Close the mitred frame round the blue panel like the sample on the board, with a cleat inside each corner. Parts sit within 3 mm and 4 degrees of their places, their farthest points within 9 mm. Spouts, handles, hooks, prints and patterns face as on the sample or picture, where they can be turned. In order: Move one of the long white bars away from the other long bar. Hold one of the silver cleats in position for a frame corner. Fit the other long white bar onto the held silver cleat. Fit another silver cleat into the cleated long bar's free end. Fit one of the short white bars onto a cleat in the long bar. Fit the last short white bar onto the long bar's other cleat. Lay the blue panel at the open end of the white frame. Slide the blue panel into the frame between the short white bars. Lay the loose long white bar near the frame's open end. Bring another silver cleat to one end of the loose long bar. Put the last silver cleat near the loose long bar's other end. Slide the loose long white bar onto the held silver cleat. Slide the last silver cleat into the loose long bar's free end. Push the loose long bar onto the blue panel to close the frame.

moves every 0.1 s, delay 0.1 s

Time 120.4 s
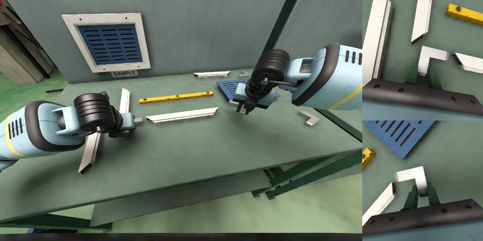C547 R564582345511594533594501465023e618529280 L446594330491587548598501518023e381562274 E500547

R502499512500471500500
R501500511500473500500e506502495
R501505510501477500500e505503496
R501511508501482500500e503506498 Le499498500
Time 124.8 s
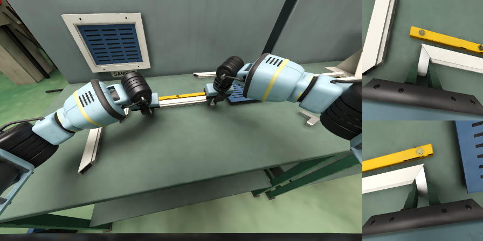C547 R538594373492594534598502519023e593538296 L463595360491587549598500517023e404562290 E500547

R499500509 L498499508
R499501507500501500513 L498500508500499500513
R499501505
hold
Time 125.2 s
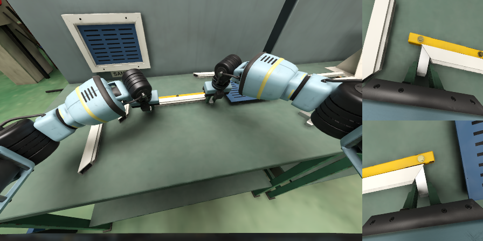C547 R537594377492594534598502519032e589539297 L463595363491587549598500518035e406560291 E500547

hold
hold
hold
R501488500 L500488500
R502476500500499500500 L498476501
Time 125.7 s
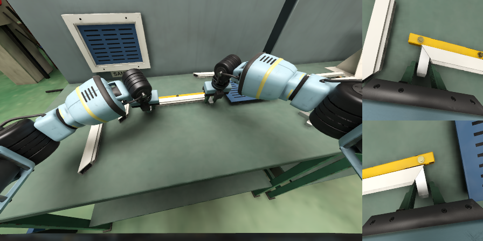C547 R537594377492594534598502519036e588539297 L463595363491587549598500518036e406560291 E500547

R509470499501497500500e509482496 L489471506
R519473498501495500540 L475475511500499500528
R536482497502491501540 L461483519500498500500
R550494496503487501540 L451494524500497500500
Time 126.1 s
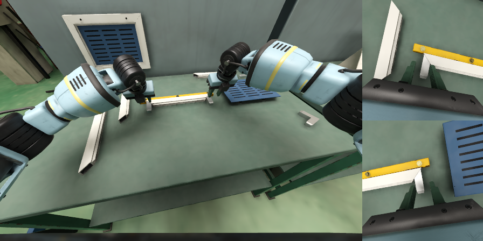C547 R541583377491593535597501523038e592533296 L457584366491587549598500519036e404555292 E500547

R557500495504485501532 L449498525500497500500
R556500495504485502500 L453498522500498501500
R556499495503485502500 L462499517500498501500
R556500495503485502500 L473500513
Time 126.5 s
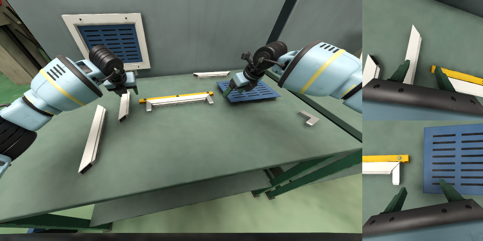C547 R564581375481591537590501543084e610535286 L436583376488587548597501522064e397552289 E500547

R556500495503485502500 L486500507500499500500
R556500495503485502500
R554499495503485502500
R551500496503486502500
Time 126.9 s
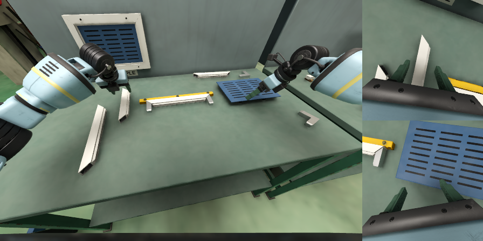C547 R589581373470588536579501562084e621539278 L429582380488587548597501524064e396552289 E500547

R540500497503489501500
R528501497502492501500
R515500498
R505500500500499500500
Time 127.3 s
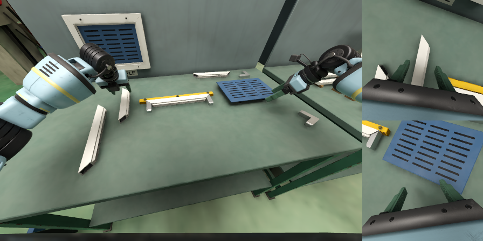C547 R607581371462586534567500574084e623541276 L429582380487587548597501524064e396552289 E500547

hold
hold
L500511500
L500522500
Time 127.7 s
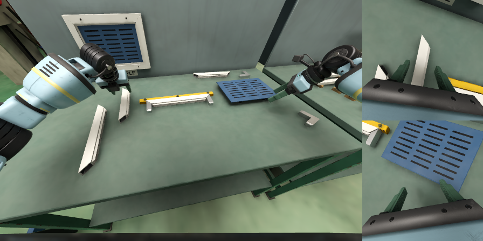C547 R608581371461586534566501575084e623541276 L429582380487587548597501524064e396552289 E500547

L499527500
L499523500501500500500
L500519500
L500513500
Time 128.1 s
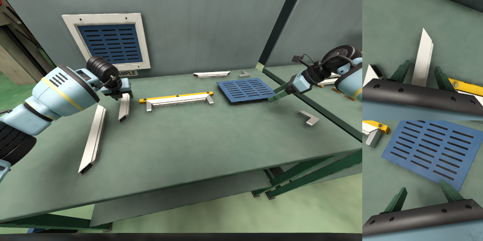C547 R608581371461586534566500575084e623541276 L429593380487587548597501524064e396556287 E500547

L500507500
hold
hold
L500500500500500500464
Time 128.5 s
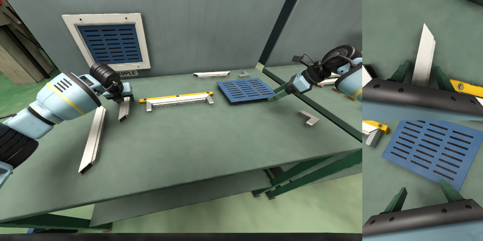C547 R608581371461586534566500575084e623541276 L429596380487587549597501524064e396558287 E500547

hold
hold
hold
hold
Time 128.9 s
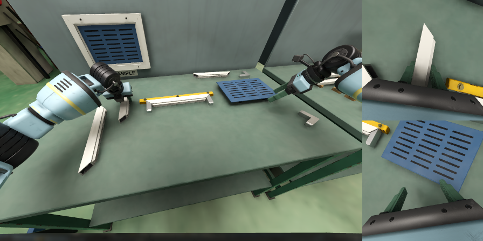C547 R608581371461586534566500575084e623541276 L429596380487586549597501524038e396558287 E500547

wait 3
R497500495500499500500 L500487500
R494500490 L500474500
R494499488500499500500 L501467500
R495500490 L501471499
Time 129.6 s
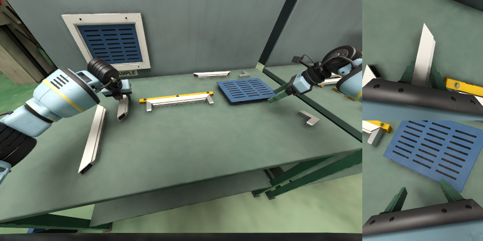C547 R607581369461586533566500575084e625541274 L429591380487586549597501524038e396556287 E500547

R497500494 L501482500
L500494500
R500500500
hold
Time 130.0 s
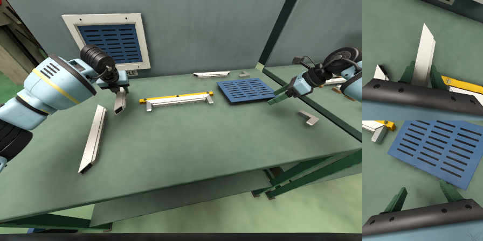C547 R605581367461586533565500576084e627541271 L429583380487587549597501524038e396552288 E500547

hold
B500498502
B500496504
B500493507
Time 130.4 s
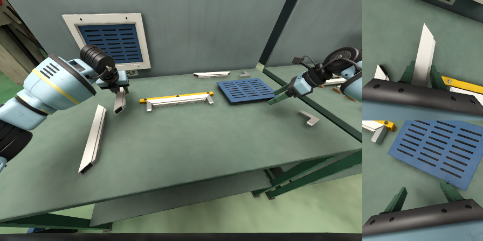C547 R605581367461586533565500576084e627541271 L429583380488587549597500524038e396552289 E500547

B501490511
B501486514
B501483517
L501499500 B501481520
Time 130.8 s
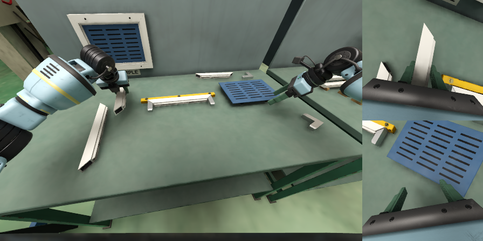C547 R605581367461586533565500576084e627541271 L429583380488587549597500524038e396552289 E500547

B502479522
B502476525
B502473527
B502471530
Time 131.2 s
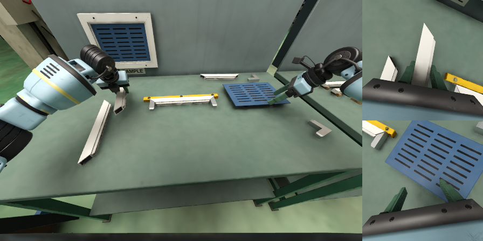C547 R605581367461586533565500576084e627541270 L429583380488587549597500524038e396552289 E500547

B503470532
B503468534
B503466535
B503464537
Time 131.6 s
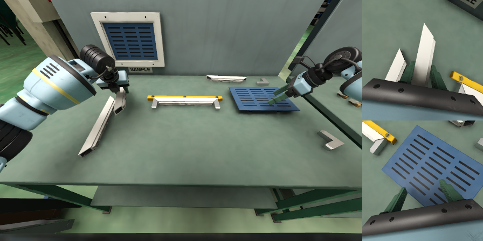C547 R605581367461586533565500576084e627541270 L429583380488586549597500524038e396552290 E500547

B503463538
B503463539
B504462539
R499500500 B504461540
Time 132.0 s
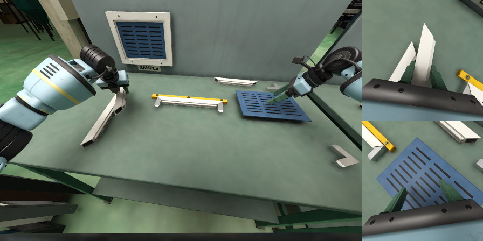C547 R605581367461586533565500576084e626541270 L429583380487586549597501524038e395552290 E500547

B504461541
B504461541
B503461541
B503461540
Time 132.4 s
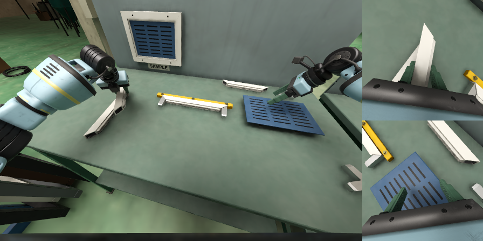C547 R605581367461586533565500576084e626541270 L429583380487586549597500524038e395552290 E500547

B503462539
B504463538
B504464538
B503465536
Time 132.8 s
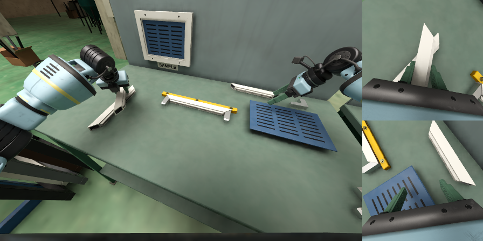C547 R605581367461586533565500576084e626541270 L429583380487586549597501524038e395552290 E500547

B502467535
B502469533
B503471531
B503473528
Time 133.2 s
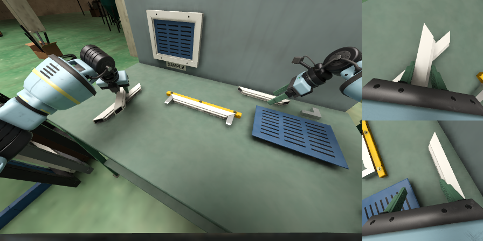C547 R605581367461586533565500576084e626541270 L429583380487586549597501524038e395552290 E500547

B502475526
B501477523
B501479521
B501482518
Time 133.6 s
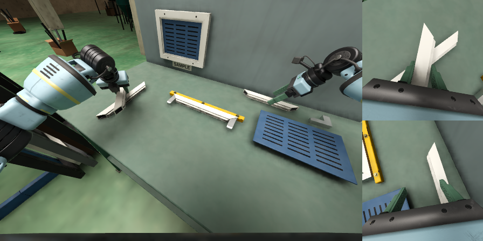C547 R605581367461586533565500576084e627541271 L429583380487586549597501524038e396552289 E500547

B501486515
B501489512
B501491509
B501494506
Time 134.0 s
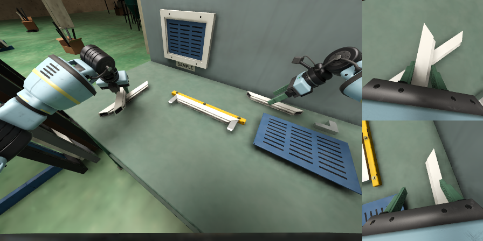C547 R605581367461586533565500576084e627541271 L429583380487586549597501524038e396552289 E500547

hold
hold
hold
hold
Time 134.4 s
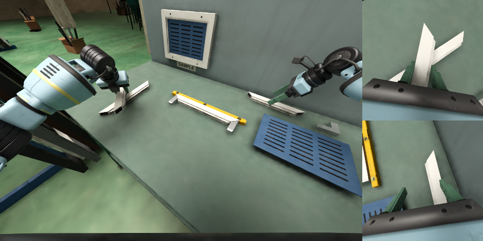C547 R605581367461586533565500576084e627541272 L429583380487587549597501524038e396552288 E500547

hold
hold
hold
R500506500
R500511500
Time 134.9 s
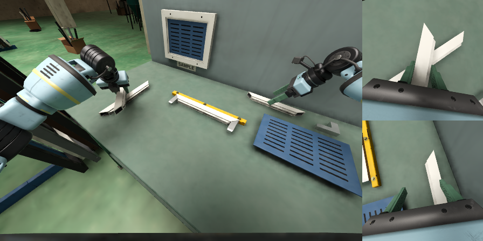C547 R605581367461586533565500576084e627541272 L429583380487586549597501524038e396552288 E500547

R500508500
R500502500
hold
hold
R504503509
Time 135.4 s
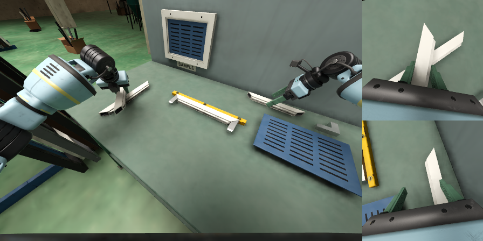C547 R605584367461586533565500576084e627542271 L429583380487586549597501524038e396552288 E500547

R507508517500499500500
R504517513
R502523504
R501521500
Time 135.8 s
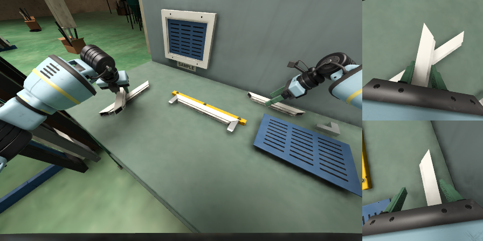C547 R607588371460586532564501576084e623544276 L429583380487587549597501524038e396552288 E500547

R500514500
R500508500
hold
hold
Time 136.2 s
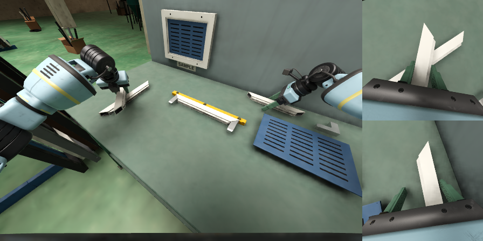C547 R607595372461586533564501576084e622547277 L429583380487586549597501524038e396552288 E500547

R500500500500500500460
R500500500500500500460
R500500500500500500460
R500500499500500500460
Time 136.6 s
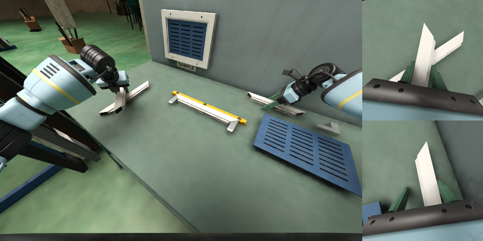C547 R607595372461586533565501576062e622547277 L429583380487586549597501524038e396552288 E500547

R500500499500500500473
hold
hold
hold
R500488500500500500490 L493499489500503500500
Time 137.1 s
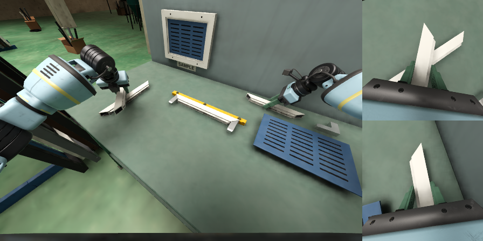C547 R607595371461586533564500576038e622547277 L429583380487586549597501524038e396552288 E500547

R498476500 L484499477500506500500
R490468497501502500500 L473499465500508500500
R480470493500504500500 L468500457500510500500
R467480489500507500500 L468500454499511500500
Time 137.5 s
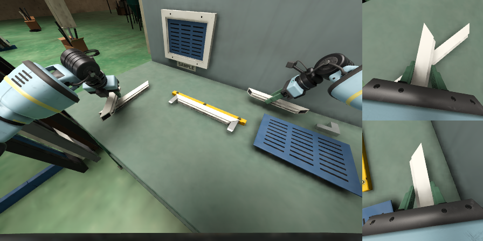C547 R604585371461586534566500575038e623544275 L421583369492586550599501515038e386554281 E500547

R455492486500509500500 L468500454499512500500
R448499484500511500500 L468500455499512500500
R445499483500511500500e503493497 L468499455500511499500
R443499482500511501500 L473499462500509499500
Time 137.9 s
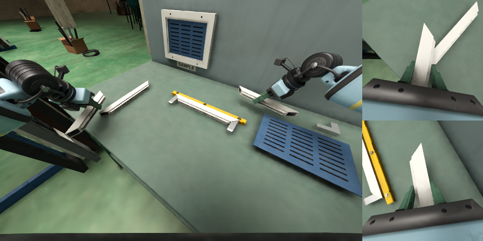C547 R585582364467586539576500565038e628542271 L407583349501587550600501497038e367553260 E500547

R443498482500512501500 L480499471499507500500
R444500482499512501500 L489500484499504500500
R444499483499512500500 L496500495
R443500483500512500500
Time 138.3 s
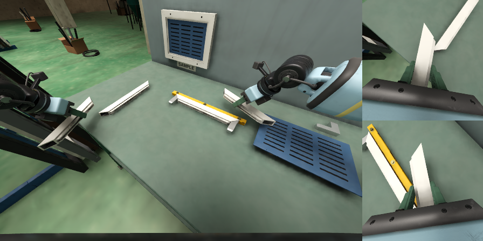C547 R560582357474586544587500550038e626539273 L399583339506587550599500489038e359548244 E500547

R444499483500511500500e474494524
R444499482499511501500e470493525
R444499482499512501500e463494527
R444500482500512500500
